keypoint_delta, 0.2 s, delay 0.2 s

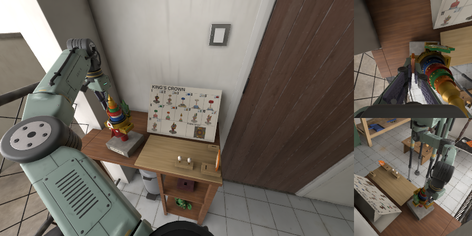R -335 327 521, 2 100 4, 91 0 -41, 4. Camera 567, 0 61 79, 100 0 0

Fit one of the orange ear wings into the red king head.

R499505499504501499496501503
